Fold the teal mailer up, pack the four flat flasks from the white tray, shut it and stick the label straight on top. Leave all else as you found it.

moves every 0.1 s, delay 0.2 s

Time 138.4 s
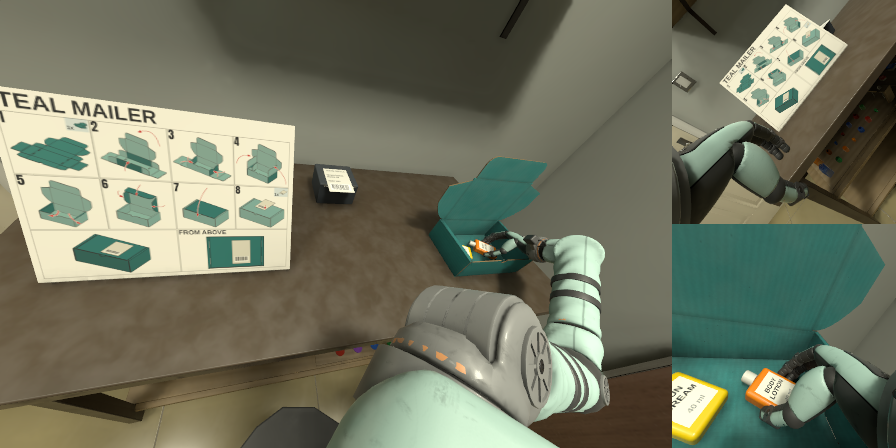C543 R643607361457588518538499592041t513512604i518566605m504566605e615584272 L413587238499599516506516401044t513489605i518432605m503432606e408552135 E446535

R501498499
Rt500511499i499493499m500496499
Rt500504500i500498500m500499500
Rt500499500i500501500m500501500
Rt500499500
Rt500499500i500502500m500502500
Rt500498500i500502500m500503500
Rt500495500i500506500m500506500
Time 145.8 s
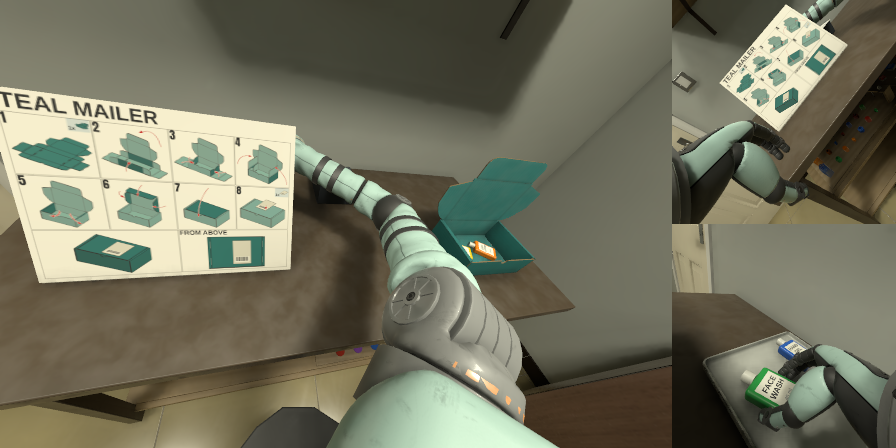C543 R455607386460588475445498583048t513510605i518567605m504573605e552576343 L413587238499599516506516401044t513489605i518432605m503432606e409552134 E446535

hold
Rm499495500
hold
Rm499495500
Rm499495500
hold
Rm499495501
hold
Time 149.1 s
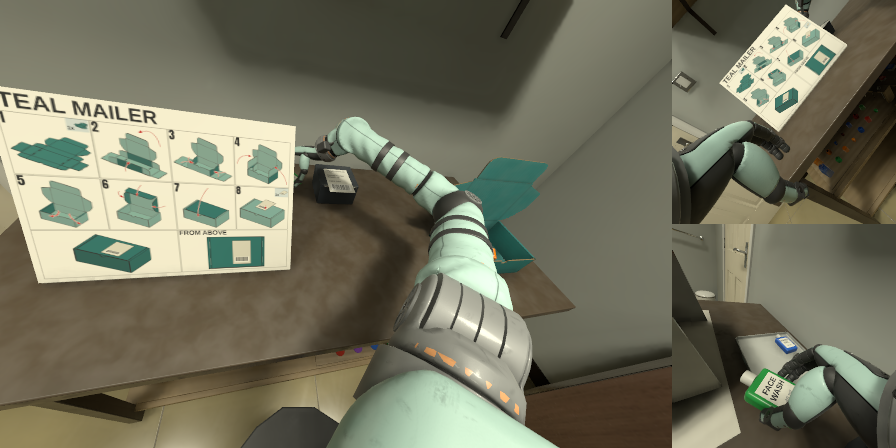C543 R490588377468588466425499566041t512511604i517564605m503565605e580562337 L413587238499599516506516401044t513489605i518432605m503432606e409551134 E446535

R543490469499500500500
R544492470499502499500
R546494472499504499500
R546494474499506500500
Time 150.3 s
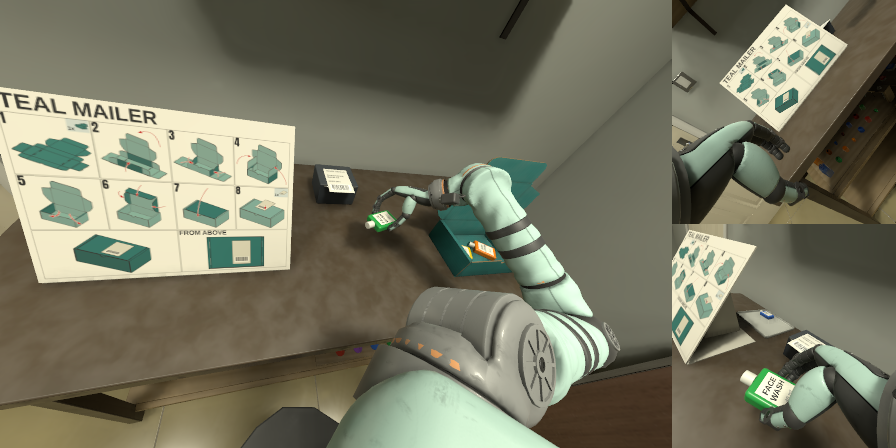C543 R551582346459588477448498585041t512511604i517564605m503565605e618573283 L413587238499599516506516401044t513489605i518432605m503432606e408552135 E446535

R553498489499517500500e499500458
R553498491499517500500e497500465
R553499496500518500500e496500472
R553501500500518499500e496501480
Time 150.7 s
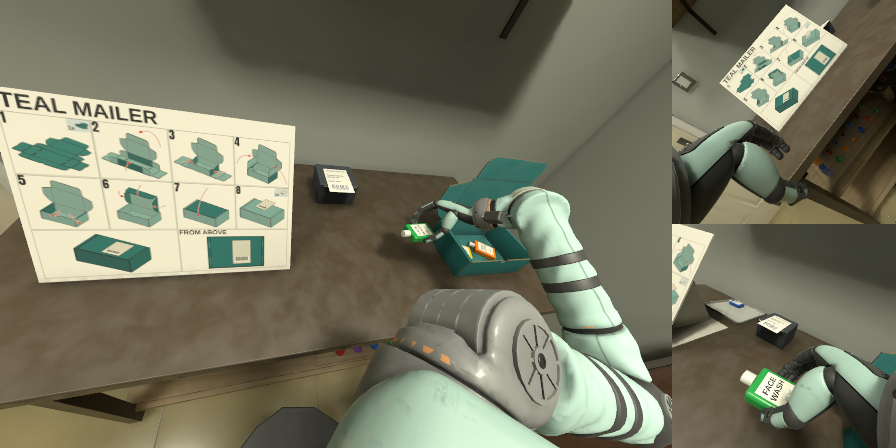C543 R576582342454588489474498596041t512511604i517564605m503565605e619574259 L413588238499599516507516401044t513489605i518432605m503432606e408552135 E446535

R553501504500517499500
R552501509500517500500
R551502514500516500500
R550503517500515499500
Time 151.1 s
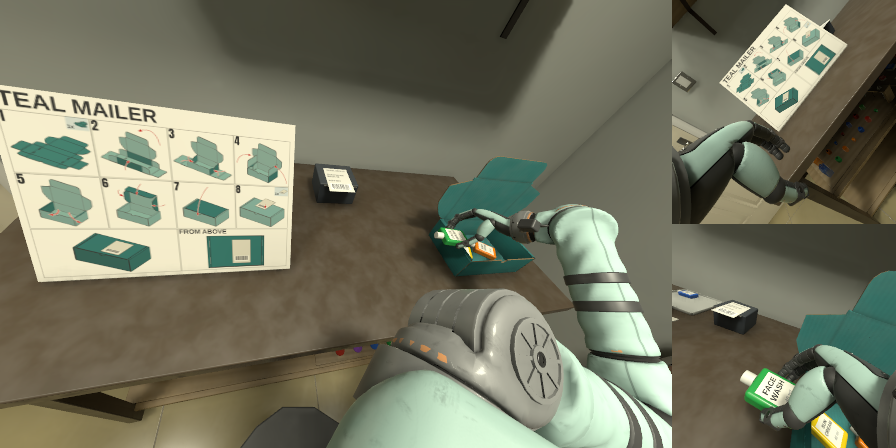C543 R596582343452588500496498600041t512511604i517564605m503565605e618574253 L413587238499599516506516401044t513489605i518432605m503432606e408552135 E446535

R548504520500514499500e503500516
R543504521500512499500e502503518
R526502513501507499500
R509500504t501514498i500492499m501494498
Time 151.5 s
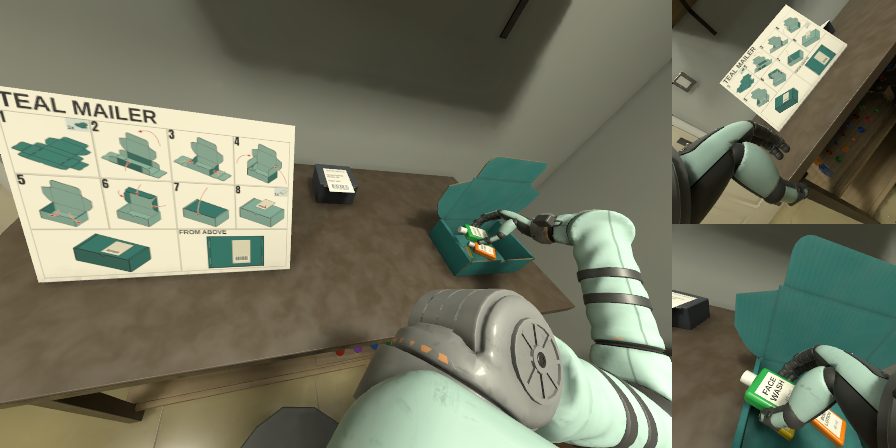C543 R619585353453588510519499598041t512511604i517564605m503565605e619573260 L413588238499599516506516401044t513489605i518432605m503432606e408552135 E446535

Rt501512498i500493499m501495498
R501498499500501500500t501510499i500495500m501496499
Rt501511499i500494499
R501501500t501513499i500492499m500495499
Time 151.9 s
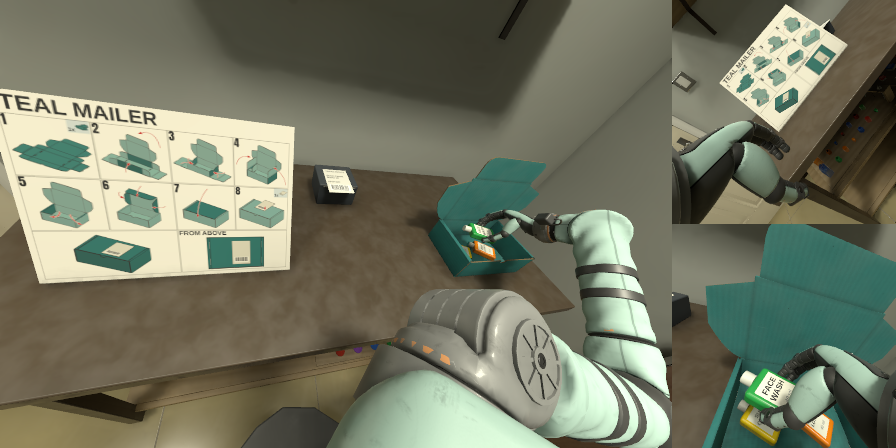C543 R621585355454588512521498598042t512510604i517564605m504565605e619574261 L413588238499599516507516401044t513489605i518432605m503432606e408552135 E446535

R499512504t501515499
R499524507
R499531505t502515498
R500531501t501513498
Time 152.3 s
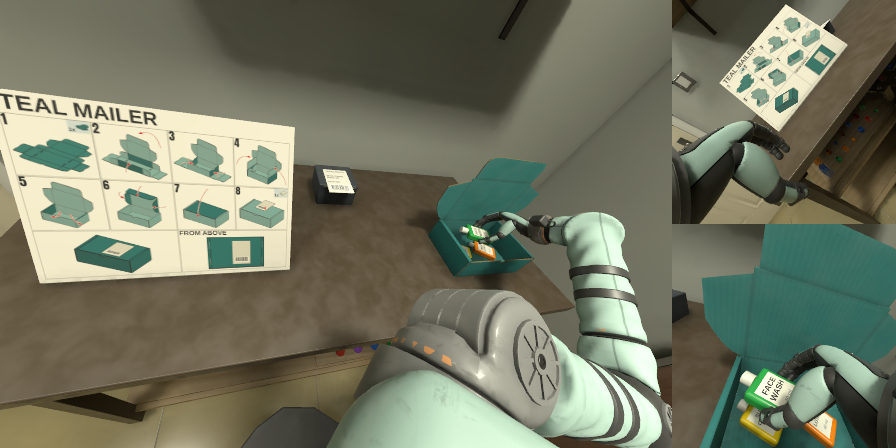C543 R621591356454588512522498598042t512511605i518564605m504565605e618577262 L413588238499599516507516401044t513489605i518432605m503432606e408552135 E446535

R501524499t501511499i499493499
R501515499t501510499i499494499m500496499e494513502
R500507499
Rt501512499i500493499m500495499
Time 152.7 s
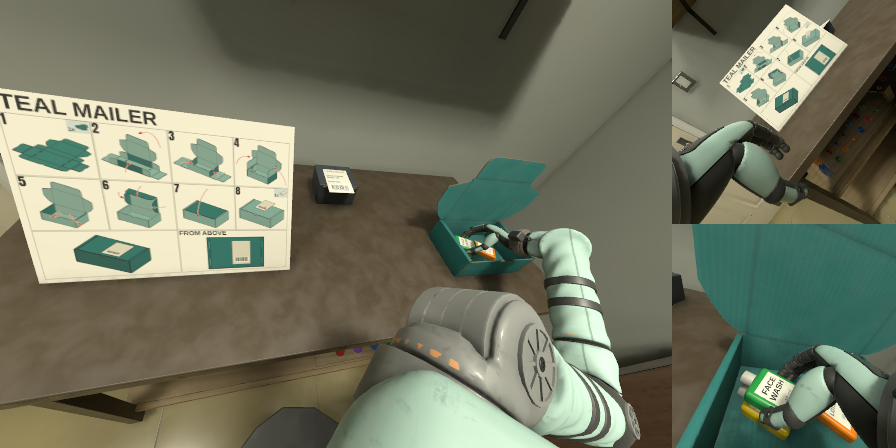C543 R621602357454588512522498598042t512510605i517564605m504565605e615585262 L413588238499599516507516401044t513489605i518432605m503432606e408552135 E446535

Rt501513498i500492499
Rt501515498i500491499m500494499
Rt501511499i500493499m500496499
Rt500503500i500498500m500499500
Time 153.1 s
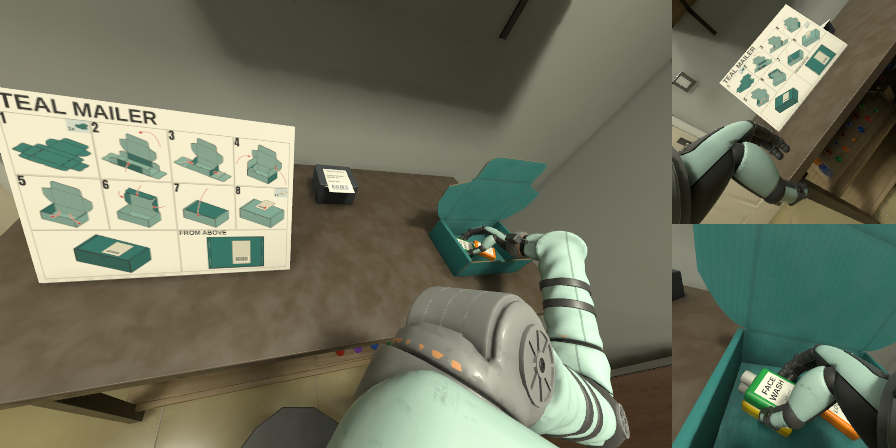C543 R621603357454588512522498598042t513511605i517564605m504565605e614585262 L413588238499599516506516401044t513489605i518432605m503432606e408552135 E446535

Rt500499500i500501500m500501500
Rt500499500i500502500m500501500
Rt500498500i500502500m500502500
Rt500498500i500502500m500503500
Rt500495500i500506500m500506500
Rt500497500i500506500m500506500
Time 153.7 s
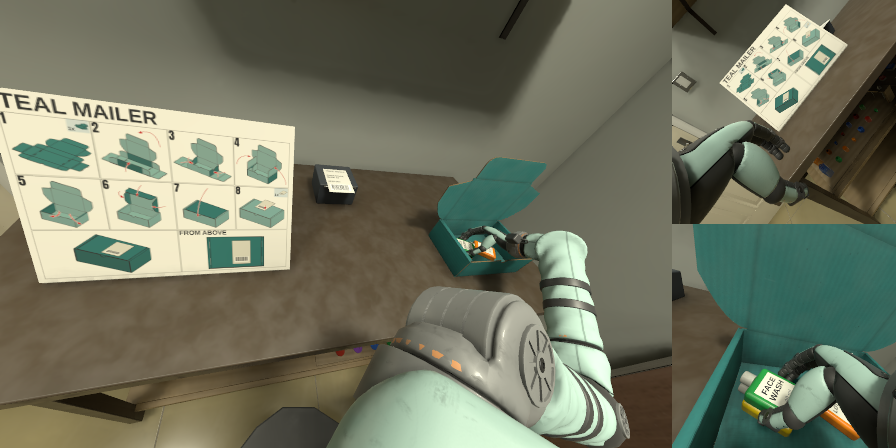C543 R621603357454588512522498598046t512508605i517567605m504567605e614585262 L413588238499599516506516401044t513489605i518432605m503432606e408552135 E446535

Ri500505500
hold
hold
hold
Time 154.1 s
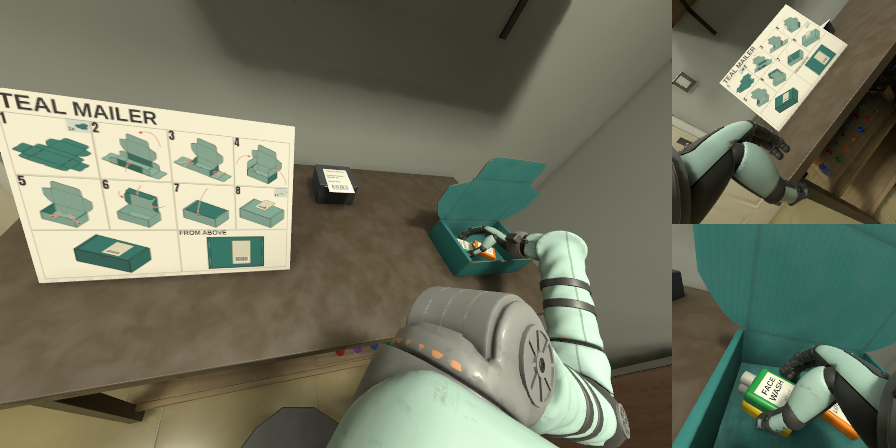C543 R621603357454588512522498598056t512505605i517573606m504573605e614585262 L413588238499599516507516401044t513489605i518432605m503432606e408552135 E446535

R501496499
R501478499
R498460497
R487459489500498500500
R475466481500496500500e504483484
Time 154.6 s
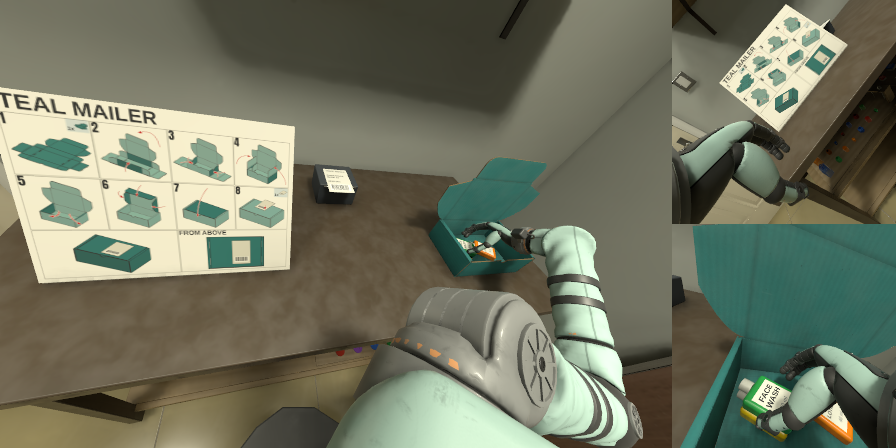C543 R620594356454588512522498598056t512505605i517573606m504573605e617579262 L413588238499599516506516401044t513489605i518432605m503432606e408552135 E446535

R466475475500494501500e500490479
R459483473500492501500e498493477
R454488477500489501500e497498482
R452491482500487501500e499497491
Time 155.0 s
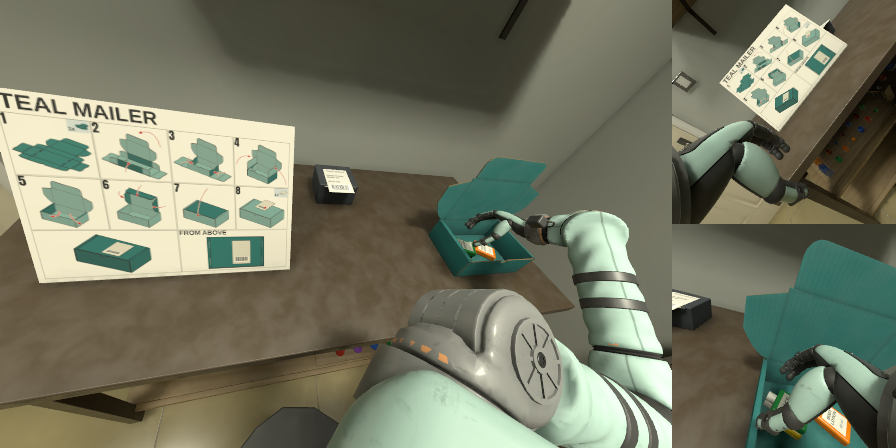C543 R606583347454588508514498599056t512505605i517574606m504573605e618573253 L413588238499599516507516401044t513489605i518432605m503432606e408552135 E446535

R450495489499485502500e501499503
R448496496499483502500e504499514
R448500504500481501500e505501526
R448501511500481501500e505502538
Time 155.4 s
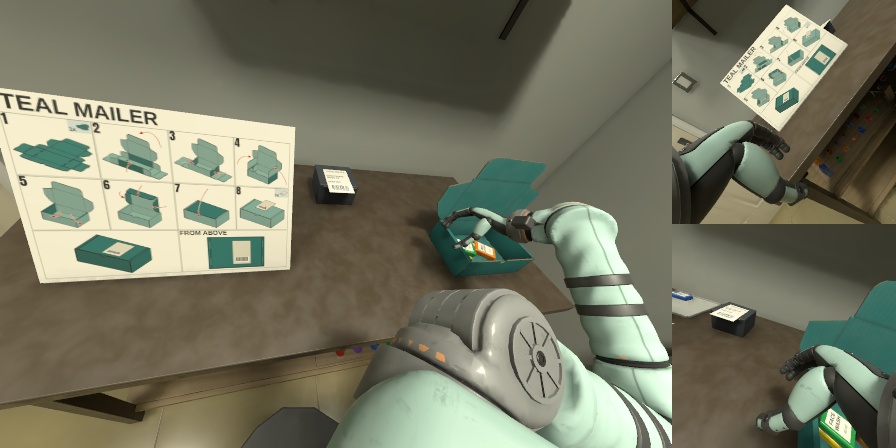C543 R584580341453588497492499600056t512505605i517574606m504573605e618572253 L413588238499599516507516401044t513489605i518432605m503432606e408552135 E446535

R449502515500483501500e503503545
R450502517500485501500e501501548
R451502519500486501500e496502552
R451501521500487501500
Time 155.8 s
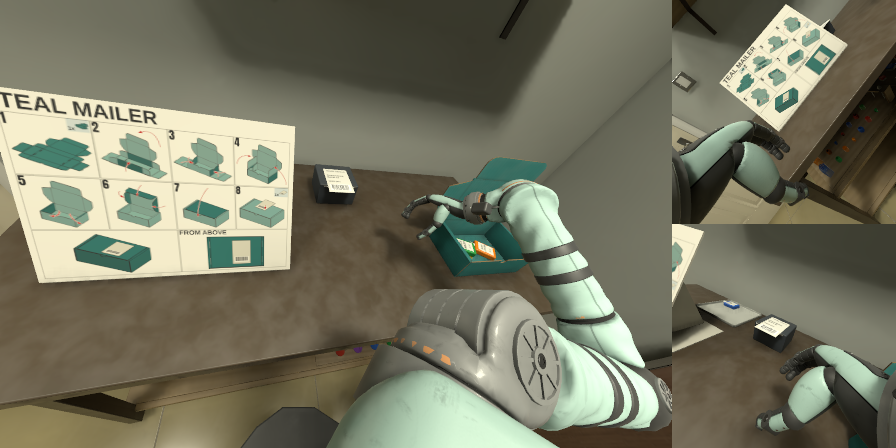C543 R564581346455588486469499595056t512505605i517574606m504573605e620573266 L413588238499599516507516401044t513489605i518432605m503432606e408552135 E446535

R452500523500489501500
R452501523500491501500
R452501524501493501500
R453501524501494501500e478496548
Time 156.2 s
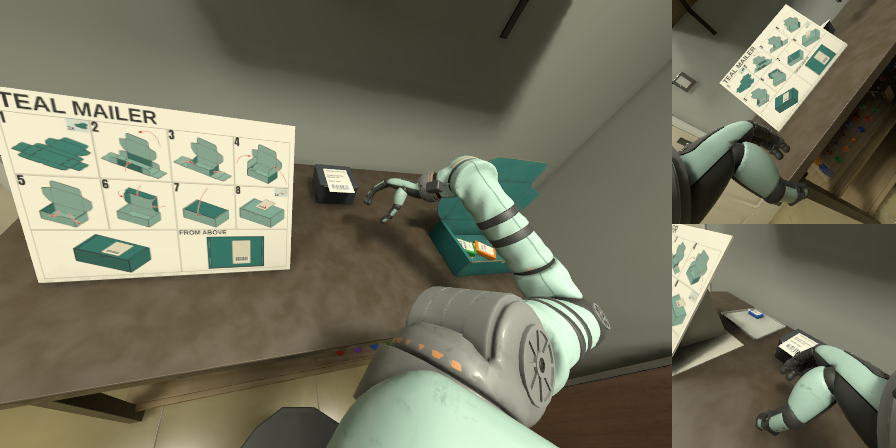C543 R539582356458587475450500587056t512505605i517574606m504573605e615570295 L413587238499599516506516401044t513489605i518432605m503432606e408552135 E446535

R454502525501495501500e474496546
R454502526501496501500e471493544
R454502526501497501500
R454503526501498501500
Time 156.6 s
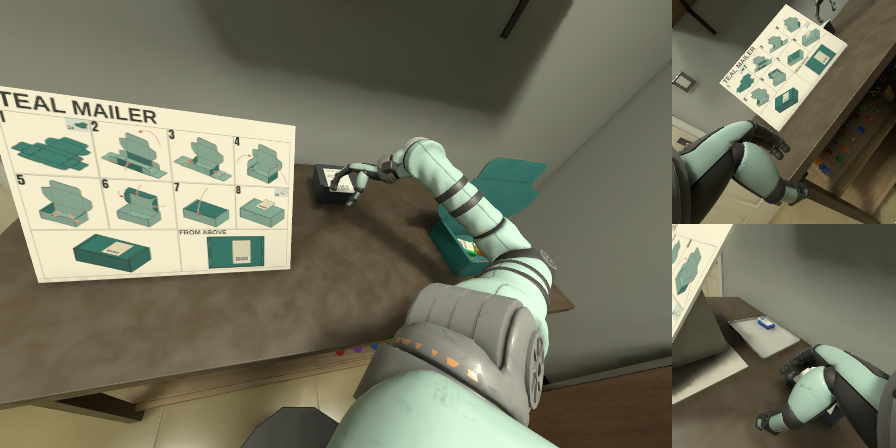C543 R518584367460587472442500582056t512505605i517574606m504573605e604567316 L413588238499599516506516401044t513489605i518432605m503432606e408552135 E446535

R454504526500499501500
R454505526
R455506525e461485530
R455506526501503500500e458494527
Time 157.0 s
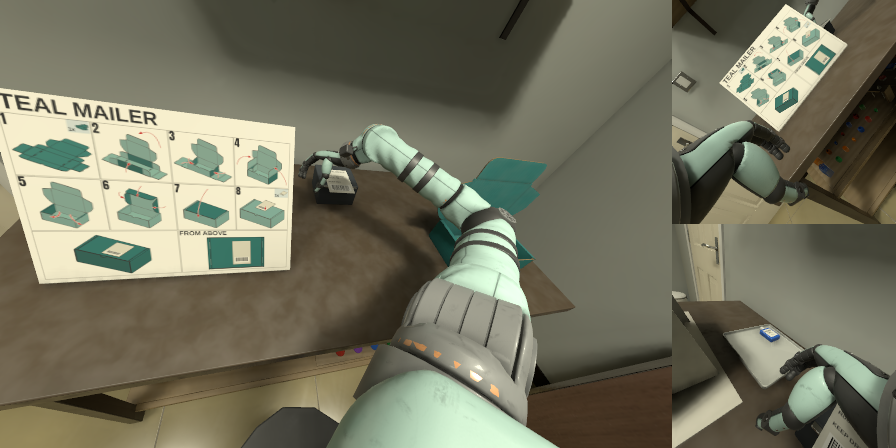C543 R497587379460587470440501580056t512505605i517574606m504573605e589560332 L413588238499599516507516401044t513489605i518432605m503432606e409552134 E446535

R456506526501505501500e455507524
R455506525501506501500e452517520
R454508524501507501500
R453509523501509501500
